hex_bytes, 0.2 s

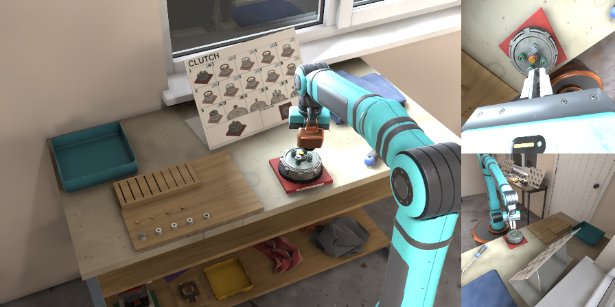R 196 975 1175, -1 100 0, 100 1 -7, 9. Camera 1103, -2 65 76, 100 2 0

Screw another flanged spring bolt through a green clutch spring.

80C8278578007FE7CDFFF
